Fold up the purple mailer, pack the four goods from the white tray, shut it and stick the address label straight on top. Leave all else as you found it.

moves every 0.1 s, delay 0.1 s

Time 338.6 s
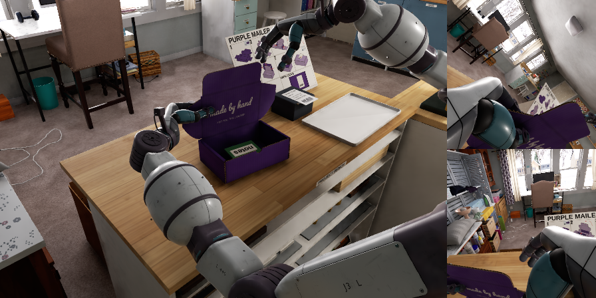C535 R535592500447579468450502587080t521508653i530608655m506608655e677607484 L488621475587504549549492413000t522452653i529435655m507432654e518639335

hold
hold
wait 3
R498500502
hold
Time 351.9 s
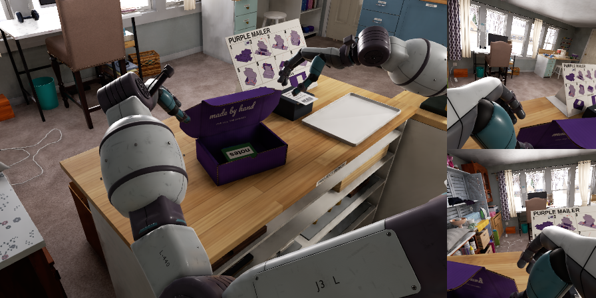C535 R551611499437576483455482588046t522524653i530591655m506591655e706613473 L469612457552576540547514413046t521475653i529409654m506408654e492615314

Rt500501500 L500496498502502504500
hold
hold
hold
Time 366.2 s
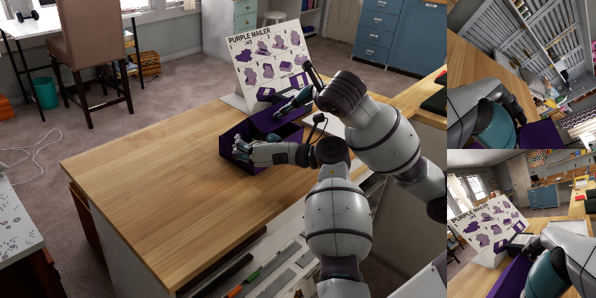C535 R549619480443568545561498580119t523486652i530629654m506630655e650658421 L516635459455516588586484548023t521465653i529422654m506420655e556661320

L501500499500501500500
L506499491499507500500
L510498481499514500500t500499501e478495459
L509498473500518500500t500497501e468489446
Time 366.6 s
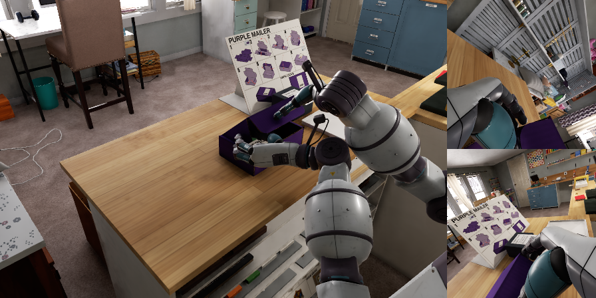C535 R549620480443568545561498580119t521486652i530629654m506630655e650658421 L517635458458517589588485544025t521467653i529422655m506421654e555661316

L503497471500519500500t500501500i500495500m500496500e463483442
L492496474499518499500t500505500i500492500m500493500e457476445
R500501501 L481495480497516496500t500509500i500490500m500490500e452470455
R500504501t500499500 L467494498494512491500t500510500i500489500m500489500e449469483
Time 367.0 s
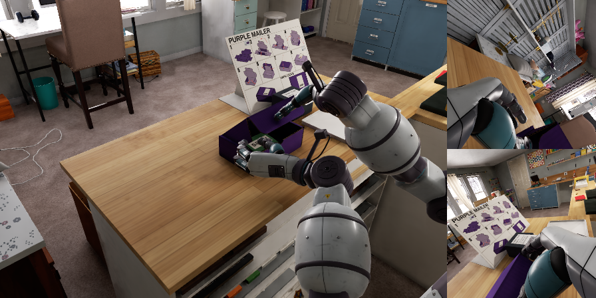C535 R549619480443568546560498580119t520487652i530629654m506630655e650658421 L518634446485518597597484518032t521469653i529416655m506416654e535651290

R500506500 L457494515491508488500t500511500i500489500m500489500e450471510
R501507500t500499500 L458495523490507487500t500511500i500489500m500489500e453472520
R501507500t500500499 L463497522490509487500t500511500i500490500m500490500e457471517
L472498518493511487500t500511500i500490500m500490500e461470510
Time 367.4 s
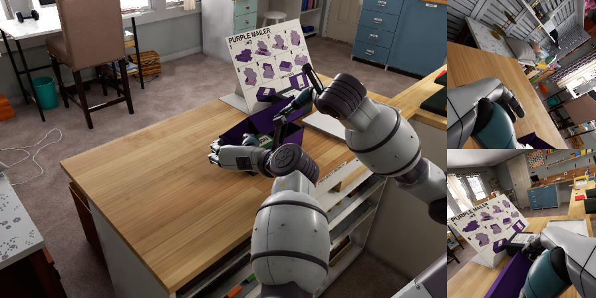C535 R549622480443568545561498580119t522486652i530629654m506630655e652659421 L503632452502530595594468508060t521482653i529402655m506401655e516640295

R500502499 L479499514495512487500t500511500i500489500m500489500
Rt499502500 L484501512496514488500t500511500i500489500m500489500
L487502511497515488500t500511500i500489500m500489500
R500500501t499502501 L489504511497515488500
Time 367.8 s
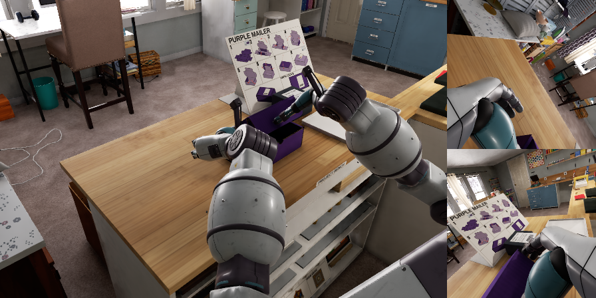C535 R549622479443568546561498580119t521487651i530629654m506630655e652659420 L495633458525533591587451494088t521496653i530387655m506388655e504628296

Rt500501501 L490504511498514489500m500496500
L491504511498514489500
L492505510498515488500
L491505510499515488500
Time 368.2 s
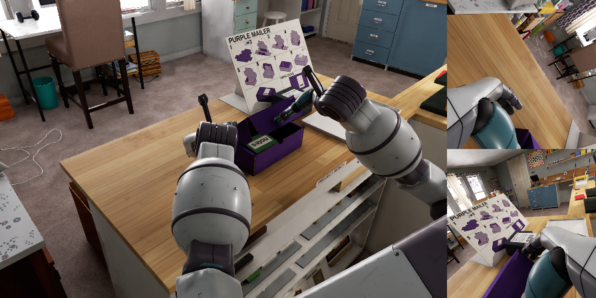C535 R550622479443568546560498580119t521487652i530629654m506630655e652659420 L493634462546530584576439480099t521502653i530382655m506382655e497621298

Rt500500501 L491505511499515489500
L492505512498514489500
L493505512498514489500e495494526
L493507512499514489500e498497530
